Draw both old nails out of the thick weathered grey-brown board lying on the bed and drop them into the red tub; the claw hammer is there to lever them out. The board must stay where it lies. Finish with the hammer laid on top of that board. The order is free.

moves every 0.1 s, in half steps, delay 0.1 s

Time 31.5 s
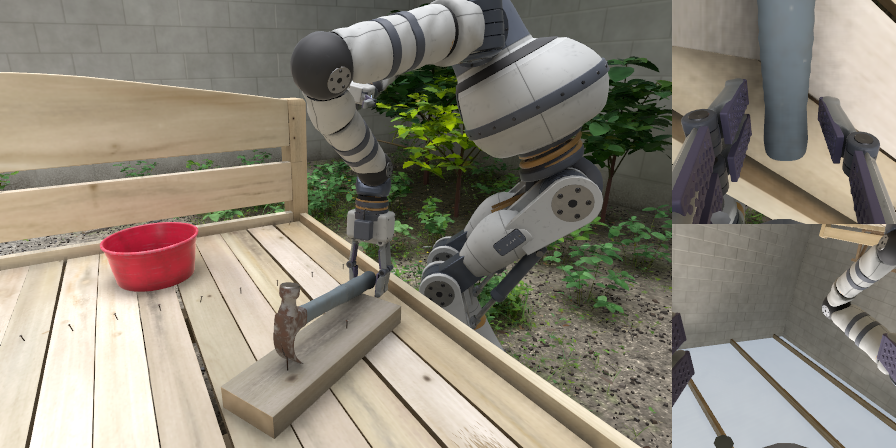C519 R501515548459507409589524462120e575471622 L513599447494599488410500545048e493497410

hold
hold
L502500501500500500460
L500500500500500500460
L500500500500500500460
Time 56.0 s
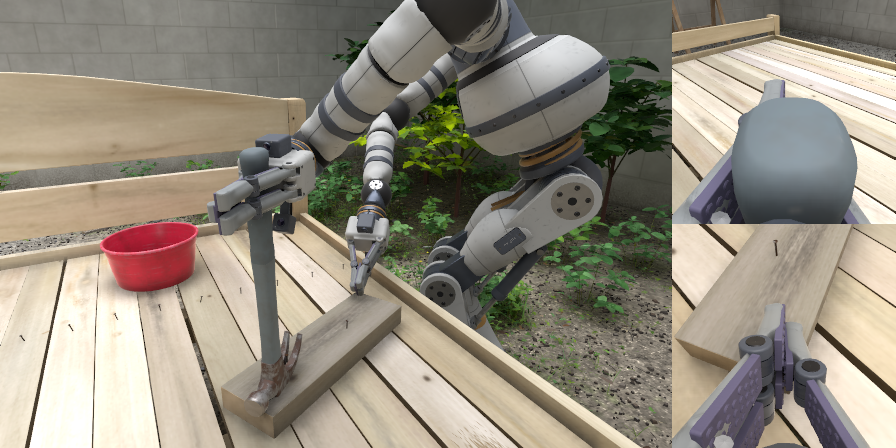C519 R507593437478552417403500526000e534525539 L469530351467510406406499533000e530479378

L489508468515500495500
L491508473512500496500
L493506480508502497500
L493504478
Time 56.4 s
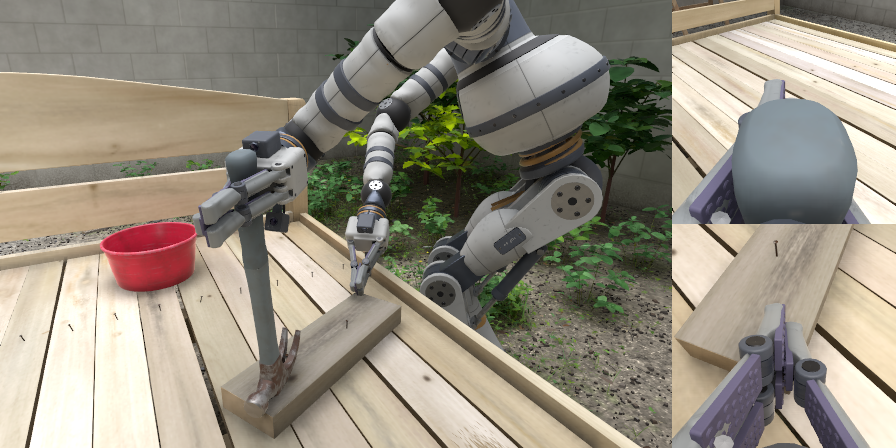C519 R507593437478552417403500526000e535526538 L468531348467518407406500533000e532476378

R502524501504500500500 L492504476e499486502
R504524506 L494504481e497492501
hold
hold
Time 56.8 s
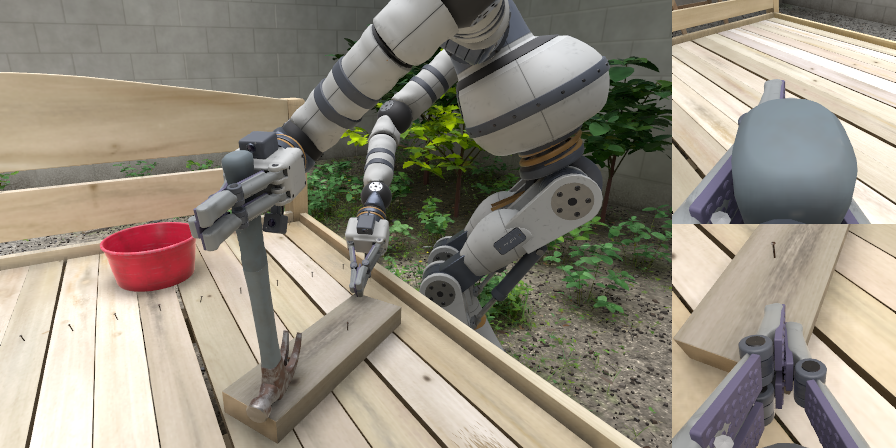C519 R507593436478550417403500526000e536527538 L467531346467518407406500533000e532476378

hold
R502526511
R503528514 L496504483
hold
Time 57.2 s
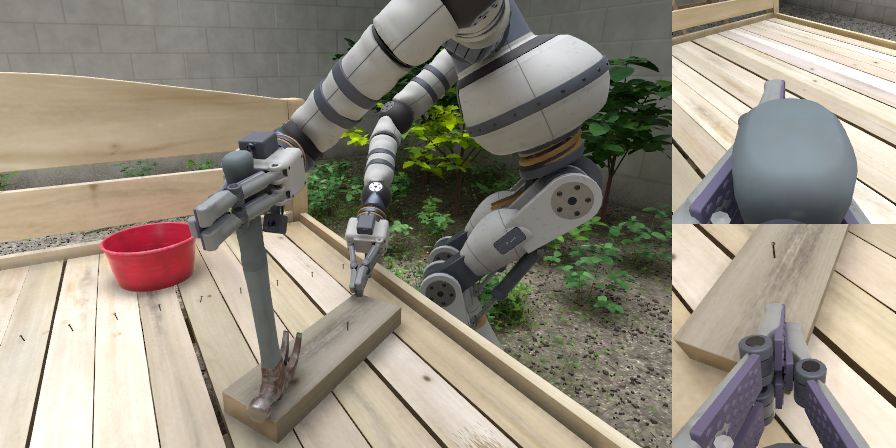C519 R507593436478550416403500526000e536528538 L467531346467518407406500533000e532476378

L494506481
L493506478
L494506476
hold
hold
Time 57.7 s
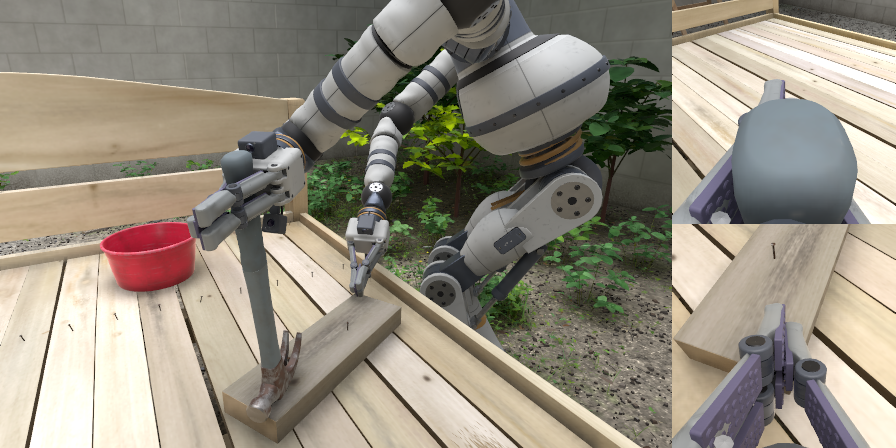C519 R507593436477550416403500526000e537528538 L467531346467518407406500533000e531476378

hold
L495508474
L494508472
L494508472504500500500
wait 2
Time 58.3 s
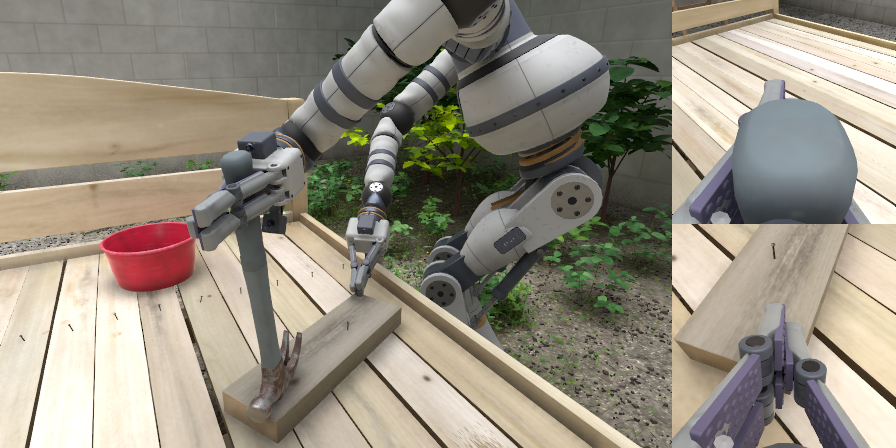C519 R507593436477550416403500526000e537528538 L467531346467518407406500533000e532476378

hold
R502532511 L494508472
L492508471
L492508469
L493510467
R502532511
L492510469
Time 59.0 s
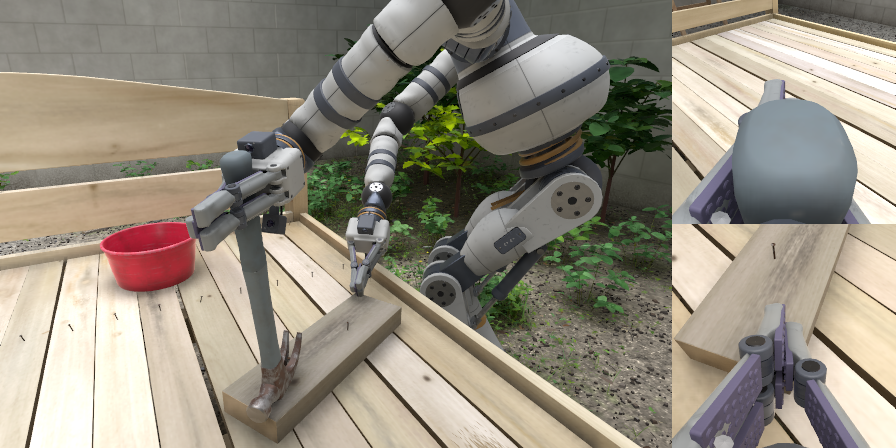C519 R507593436477549416403500526000e537528538 L467531346467518407406500534000e532476378

hold
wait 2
R502534511 L493510467
R502536511 L491510467
L492510465
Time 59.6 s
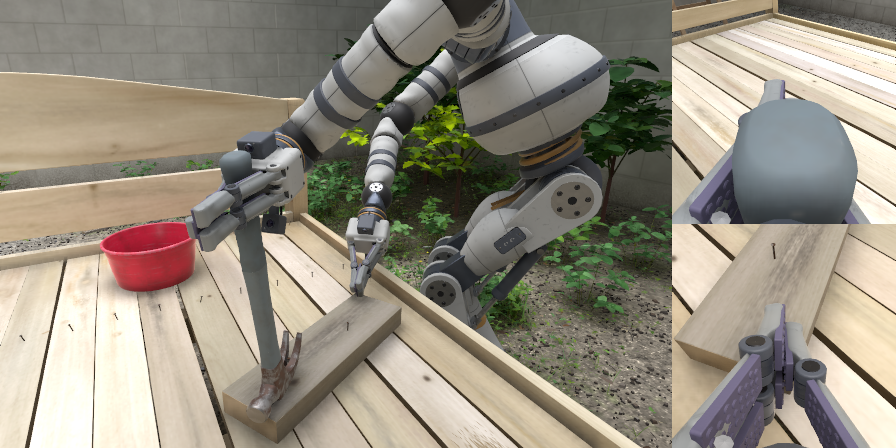C519 R507593436477549416403500526000e537529538 L467531345467518407406500534000e531476378

L492510465
hold
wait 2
R503538514 L491512467
R503540516 L492512465
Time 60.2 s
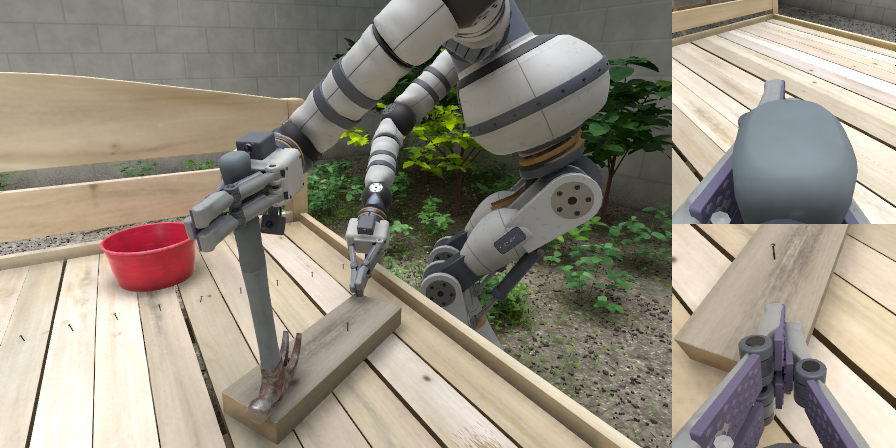C519 R507593436477549416403500526000e537529538 L467531345467518407406500533000e531476378

L491512462506498500500
L491512462507498498500
L491512462
L491512462504500500500
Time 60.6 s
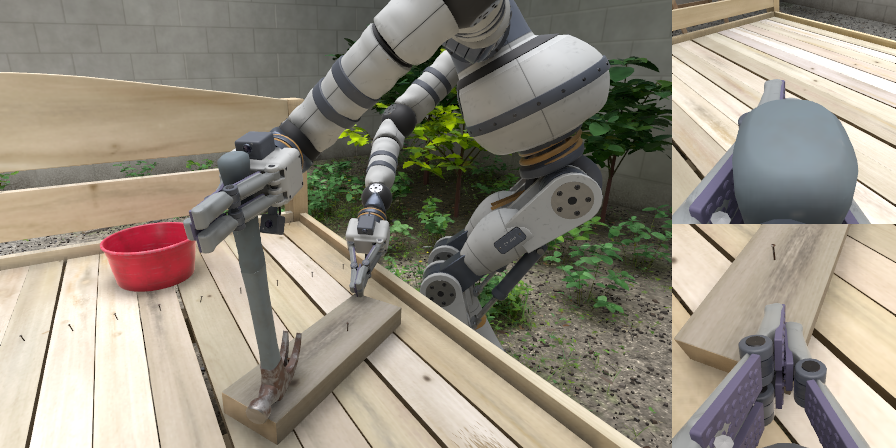C519 R507593436477548416403500526000e538529538 L466531345468519407406500533000e531476378

hold
hold
L491512462
L491514460507500498500
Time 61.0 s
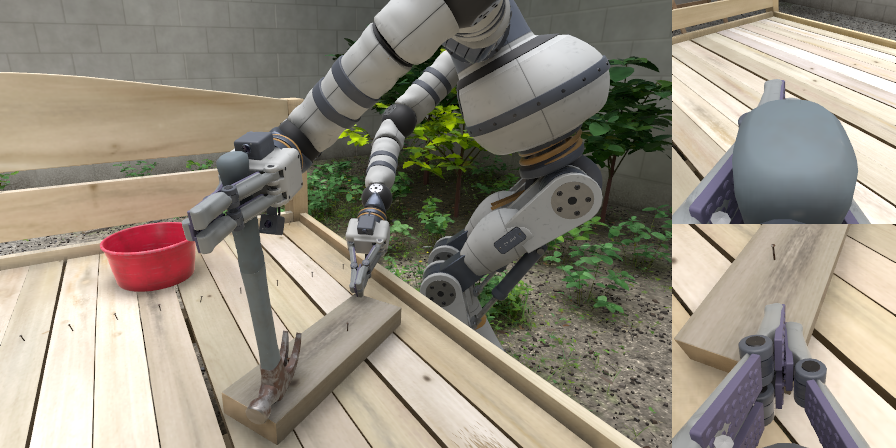C519 R507593436477548416403500526000e538529538 L466531344467519407406500533000e532476378

L490514458
L490514458507498498500
L488516457510498497500
L490516458
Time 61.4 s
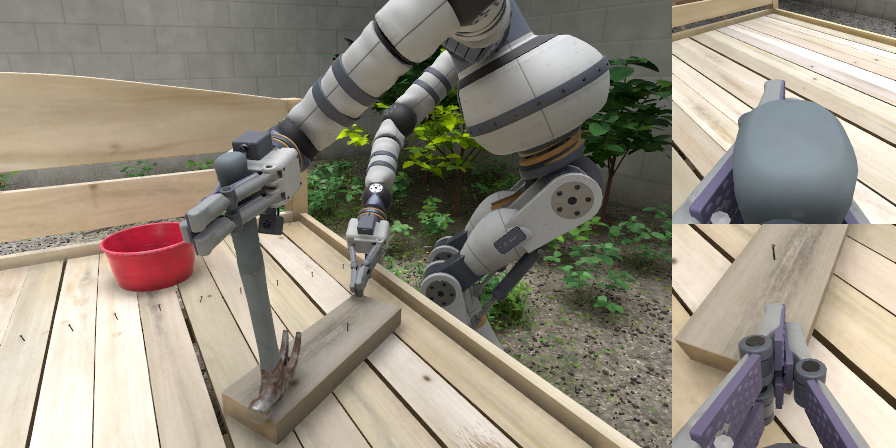C519 R507593436477548415403500526000e538529538 L466531343468521408406500533000e532475378

L491514460
R497504497500500500510 L497508497501500498500
R498502495500500500505
R498502495
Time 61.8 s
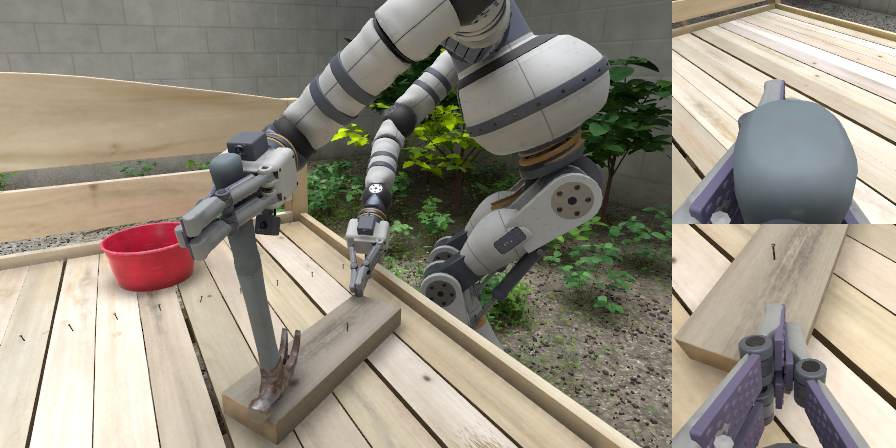C519 R506593436477547415404500526000e539531539 L465532343469522408405501533000e532475378

hold
R502504501
hold
hold
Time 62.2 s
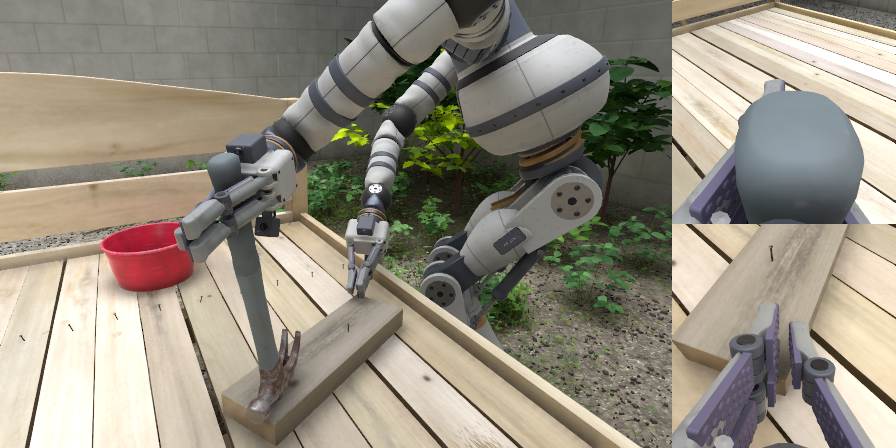C519 R507593435477548415403500526000e538530538 L465532342468522408406501533000e532475378

R499510502
R499516502
R499522502 L499502497
R499526502 L498504495
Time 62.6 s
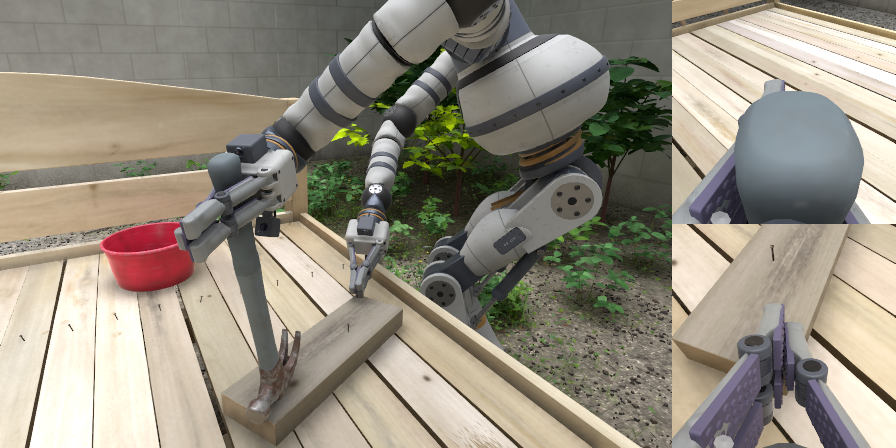C519 R507593435477548415403500526000e539531538 L465532342468522408406501533000e532475378

R499528504 L497504490
R498528506 L494506487
R500528506 L494506483
L493508478504500500500
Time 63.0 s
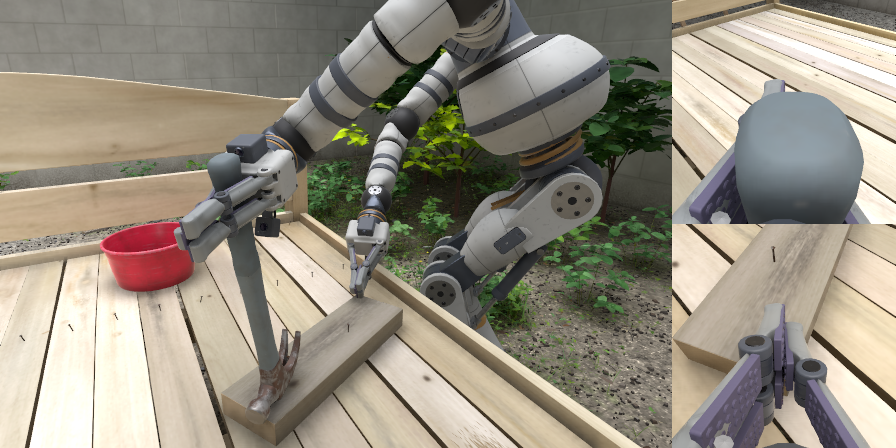C519 R507593435478546414403500525000e540532538 L465532342468522408406501533000e532476378

R499528508 L494508476
L493510474504500500500
L493510474507498498500
L494510472
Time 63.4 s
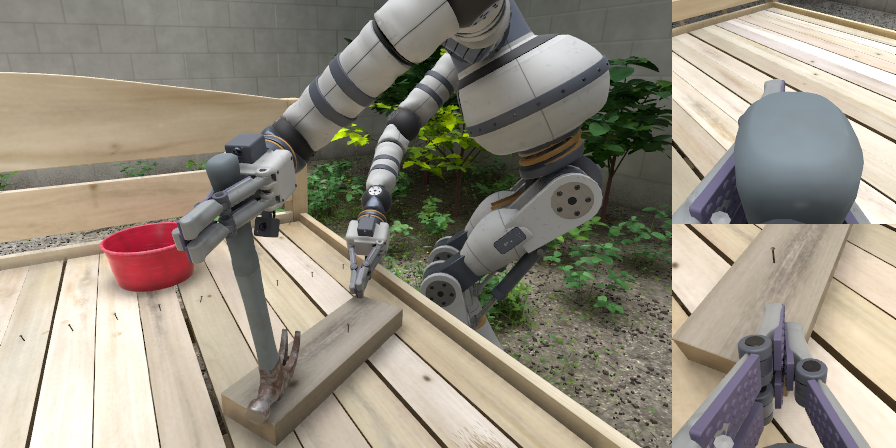C519 R507593435477546414403500525000e541533538 L465532342468523408406501534000e532476378

hold
hold
hold
hold
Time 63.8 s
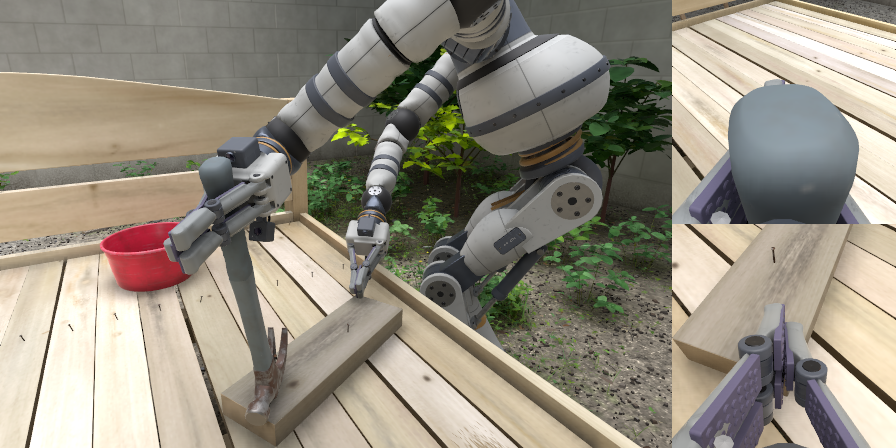C519 R507593435477546414403500525000e541532539 L464533338469525408405501532000e532475378

hold
L498502499
L498504499
L496504499
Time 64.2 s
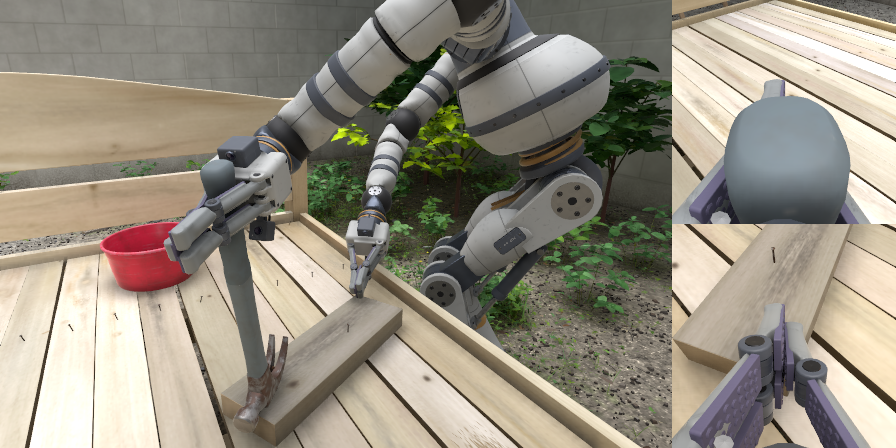C519 R507593435477546414403500525000e541532539 L464533338469525408405501533000e532475378

hold
hold
hold
L503502510
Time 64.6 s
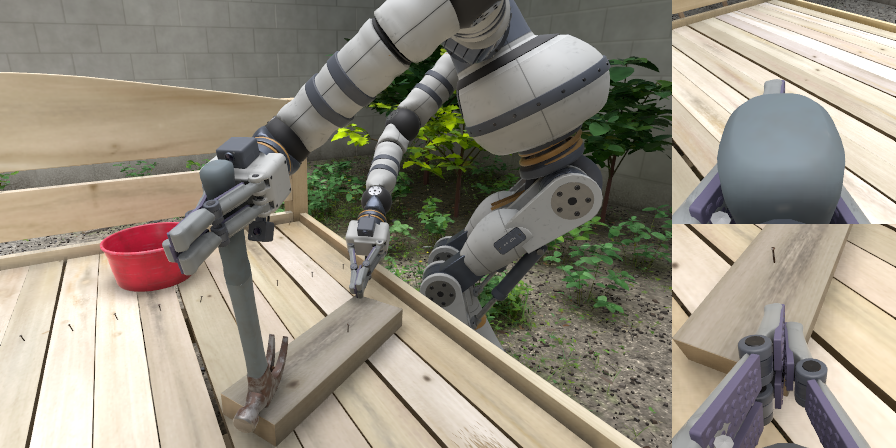C519 R507593435477546414403500525000e541532539 L464533338469525408405501533000e532476378

L506502519
L507502526
L508502529
L508502531
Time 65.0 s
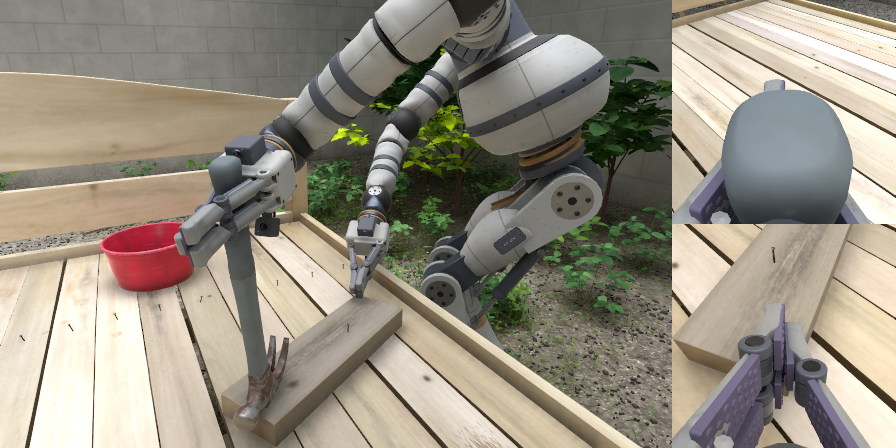C519 R507593435477546414403500525000e541532539 L466533344468525409406501533000e532475378

L508502531
L505502526
L506502519
L505502515
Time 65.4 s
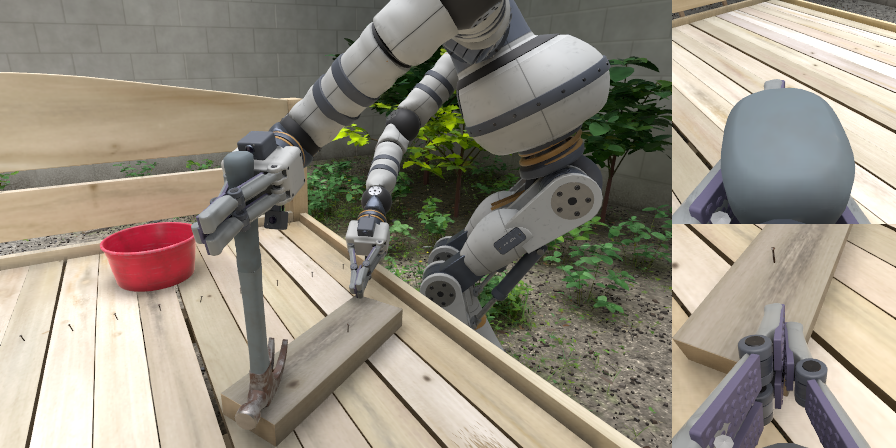C519 R507593435477546414403500525000e541532539 L467533349468524408406500533000e532476378

L502504511
L499504504503500499500
hold
hold
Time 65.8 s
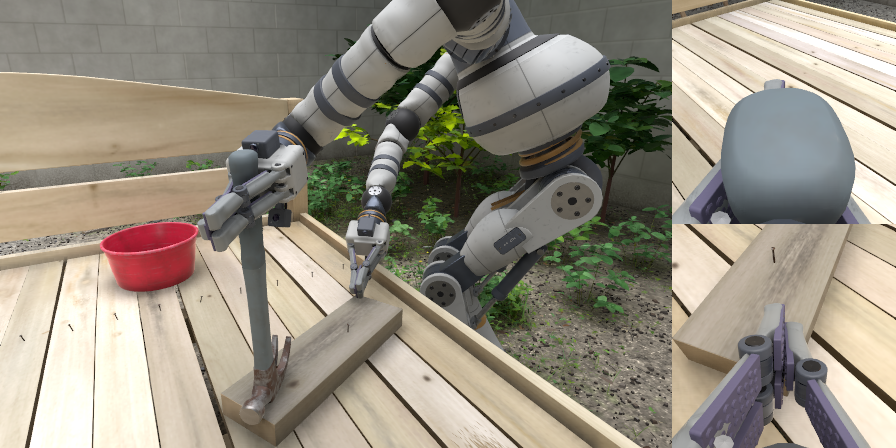C519 R507593435477546414403500525000e541532539 L468533351469525408405501533000e532476378

L500500506497500501500
L501496513490500503500
L503494516487500506500
L503494514485500505500
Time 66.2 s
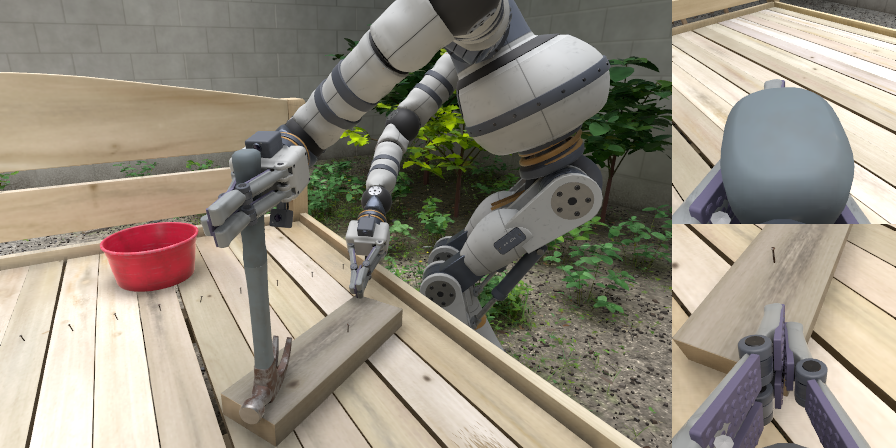C519 R507593435477546414403500525000e541532539 L468532353468519407406501533000e531478378

L503496510488500504500
L502498507490500503500
L500500504
hold
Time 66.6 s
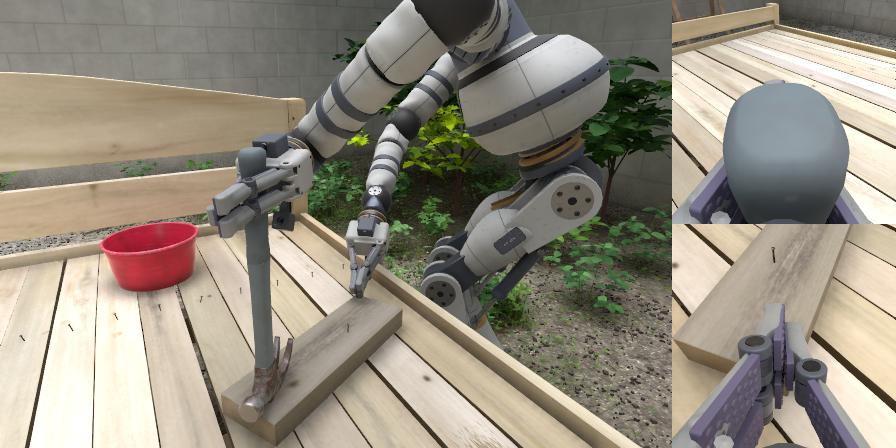C519 R507593435477546414403500525000e541532539 L469531355467512406406501533000e529480379

hold
hold
hold
hold
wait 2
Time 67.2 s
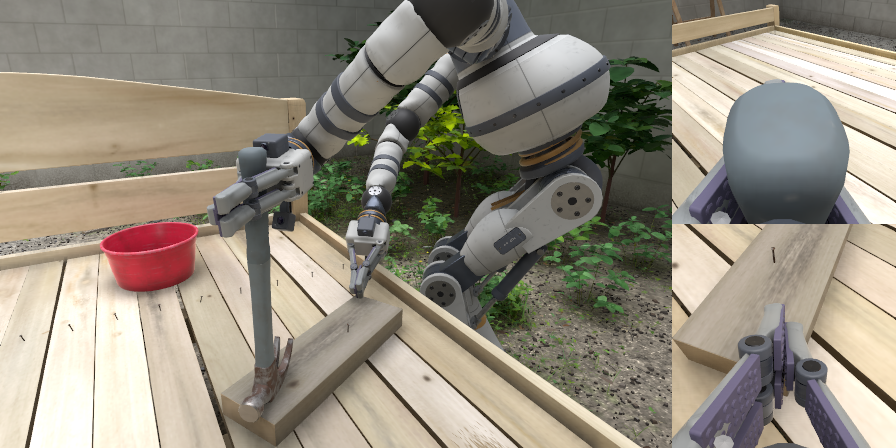C519 R507593435477546414403500525000e541532539 L469531355467512406406501533000e529480379

hold
hold
hold
hold
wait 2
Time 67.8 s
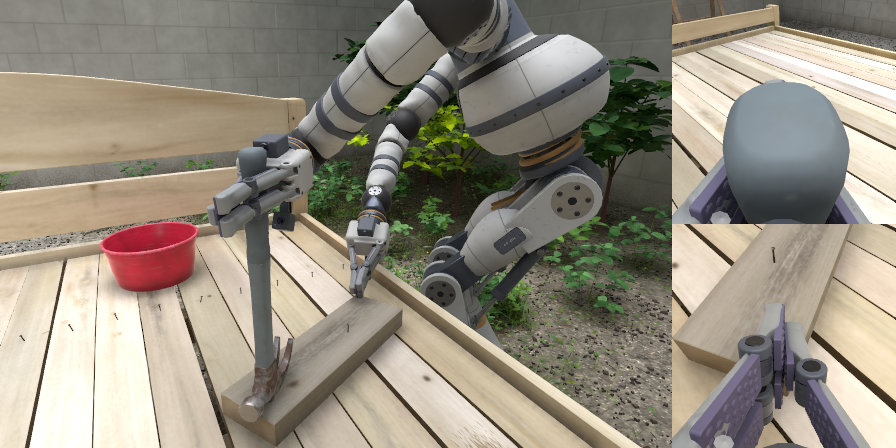C519 R507593435477546414403500525000e541532539 L469531355467512406406501533000e529480379

hold
hold
hold
hold
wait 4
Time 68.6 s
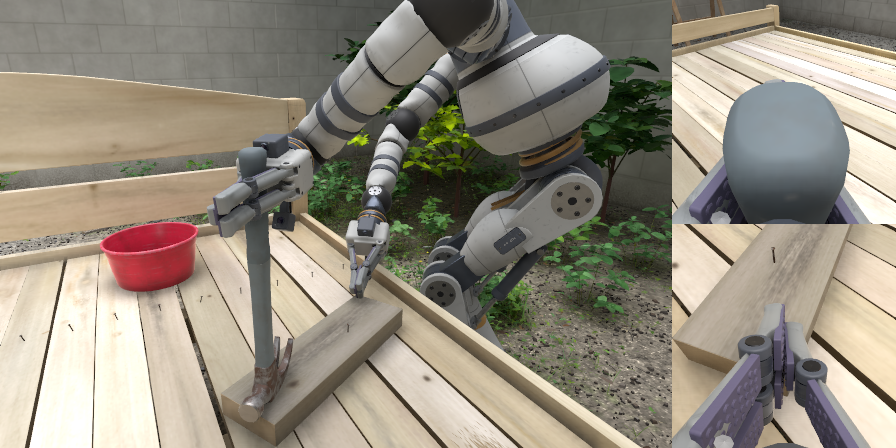C519 R507593435477546414403500525000e541532539 L469531355467512406406501533000e529480379

hold
hold
hold
hold
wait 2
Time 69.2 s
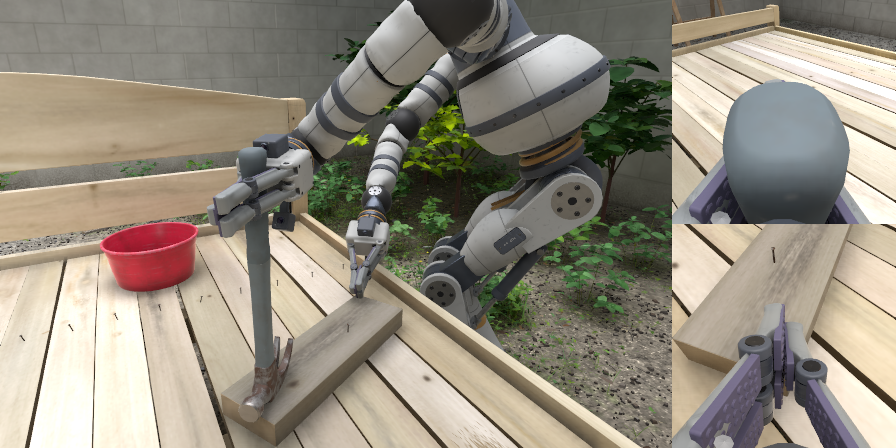C519 R507593435477546414403500525000e541532539 L469531355467512406406501533000e529480379

hold
hold
hold
hold
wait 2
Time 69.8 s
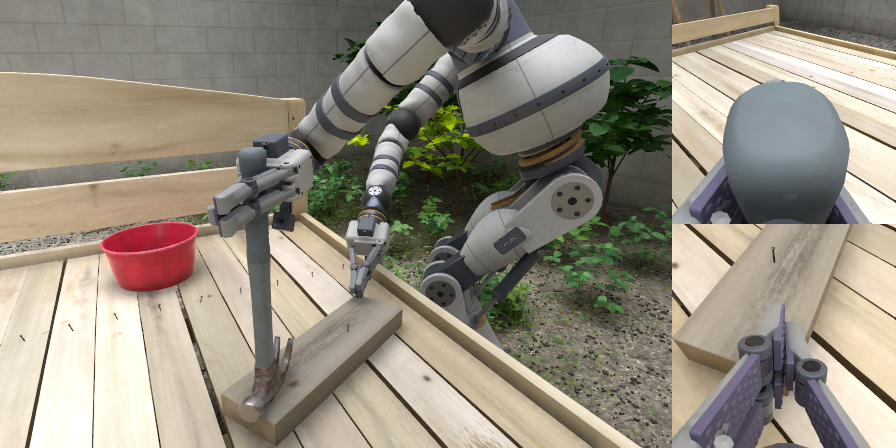C519 R507593435477546414403500525000e541532539 L469531355467512406406501533000e529480379

hold
hold
hold
hold
hold
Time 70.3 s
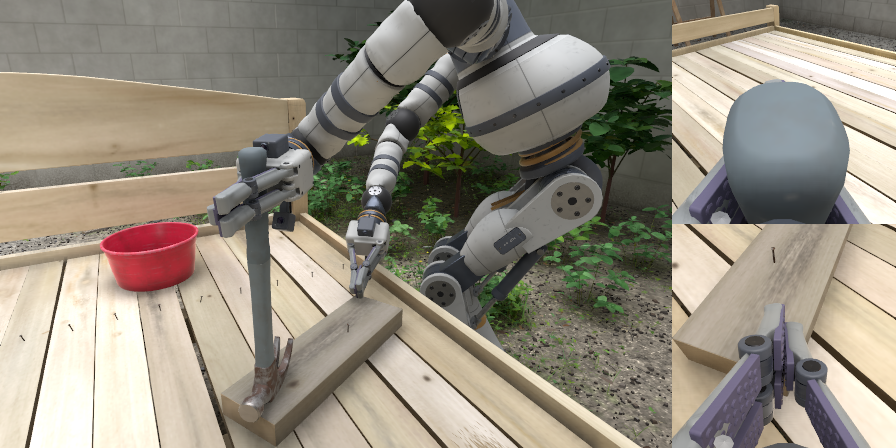C519 R507593435477546414403500525000e541532539 L469531355467512406406501533000e529480379

hold
hold
hold
hold
hold
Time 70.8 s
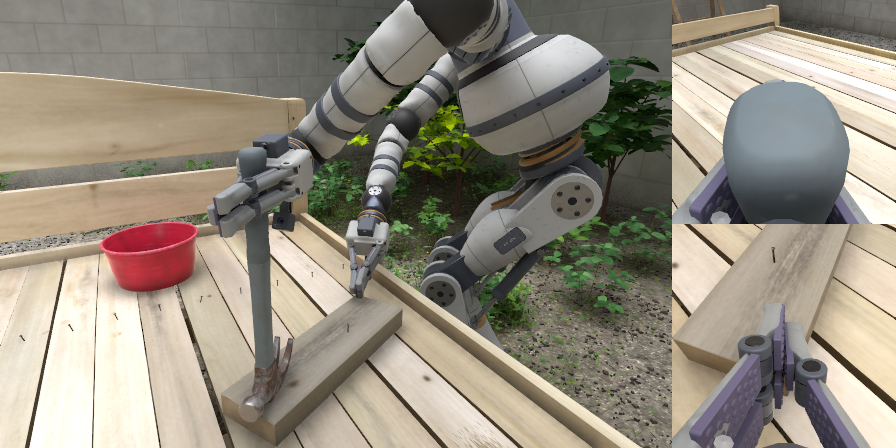C519 R507593435477546414403500525000e541532539 L469531355467512406406501533000e529480379

hold
hold
hold
hold
hold
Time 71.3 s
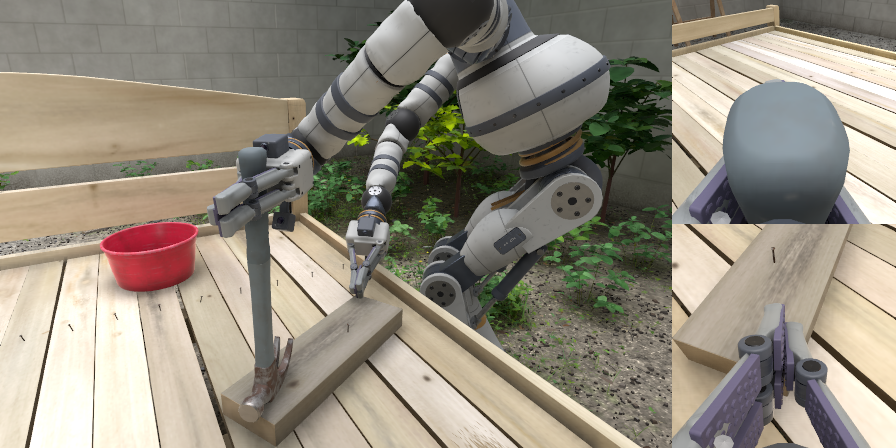C519 R507593435477546414403500525000e541532539 L469531355467512406406501533000e529480379

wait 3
L498502499500500500540
L498502499500500500540
L498502499500500500540
L498502499500500500540
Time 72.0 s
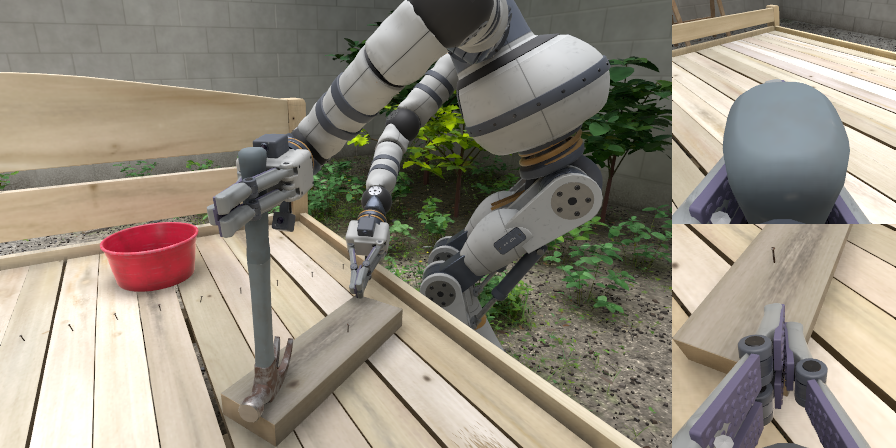C519 R507593435477546414403500525000e541532539 L469531355467512406406501533010e529480379

L498502499500500500540
L499502497500500500540
L499502497500500500540
L498502499500500500540
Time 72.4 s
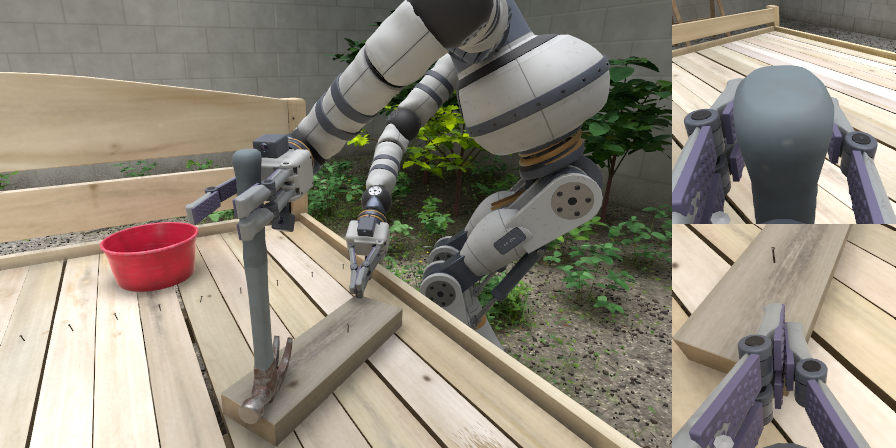C519 R507593435477546414403500525000e541532539 L469531355467512406406501533042e529480379

L498502499500500500540
L498502499500500500540
L498502499500500500525
hold
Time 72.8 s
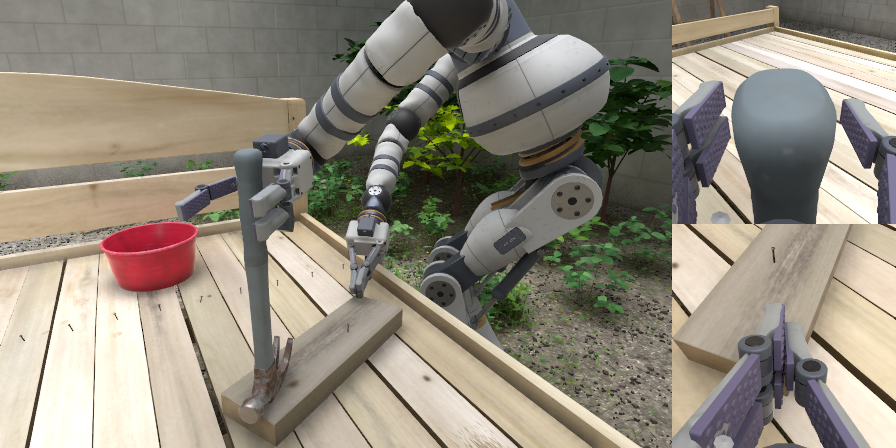C519 R507593435477546414403500525000e541532539 L469531355467511406406501533082e529481379

hold
hold
hold
hold
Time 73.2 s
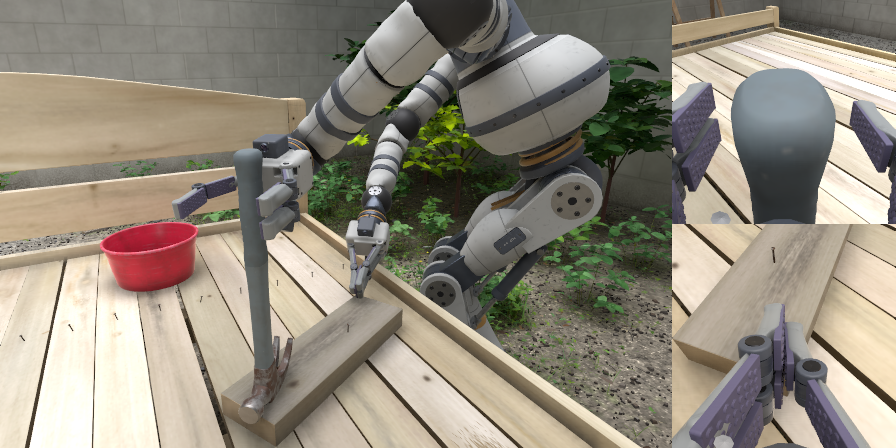C519 R507593435477546414403500525000e541532539 L469531355467511406406500533090e529481379

hold
L497508501505506498500
L493514506508514497500
L492520510510522495500
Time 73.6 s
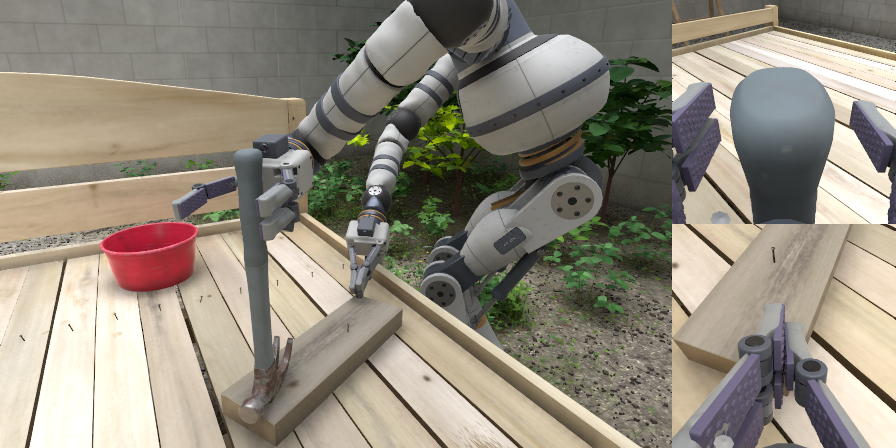C519 R507593435477546414403500525000e541532539 L469532356465514407407501536090e530479378

L491524514512530496500
L492530516513534494500
L496534516511534493500
L498534516509534493500e511468500
